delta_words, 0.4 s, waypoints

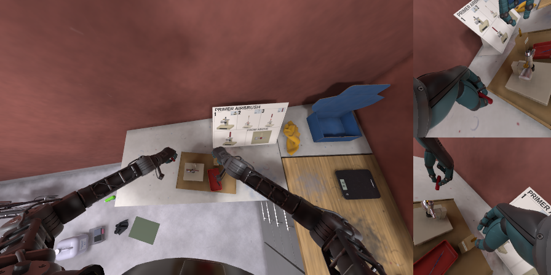R 60 825 195, -1 100 0, -46 -1 89, 22, tips 15 28 124, 24 65 125, 6 65 125, -10 41 66. L -201 876 206, 1 100 0, -57 1 -82, 5, tips 15 -37 124, 24 -58 124, 6 -57 125, -11 -43 56. Base. Head 6 69. Camera 970, 0 93 36, 100 0 0

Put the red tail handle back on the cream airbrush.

R right 2 down 44 open 1i500501500m500499500r500500500 L right 0 close 5t500488496i499507498m500505497r500500500 B500500500
